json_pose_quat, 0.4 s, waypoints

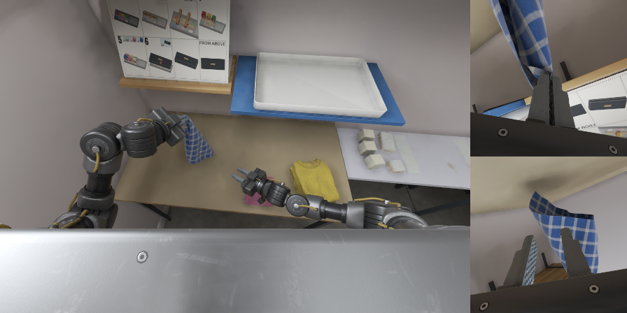R 448 -8 899, 58 73 -36, -76 64 8, 30. L 546 182 1138, 80 -28 -53, 57 64 52, 2. Base. Head 0 60. Camera 117 0 1620, 50 0 -87, 0 -100 0
{"right": {"position": [0.448, -0.008, 0.899], "rotation": [0.499, -0.328, 0.756, 0.268], "gripper": 0.030}, "left": {"position": [0.546, 0.182, 1.138], "rotation": [0.478, 0.417, 0.769, 0.078], "gripper": 0.002}, "base": [0.000, 0.000, 0.000], "head": [0.001, 1.048]}

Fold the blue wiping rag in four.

{"left": {"gripper": 0.005}}
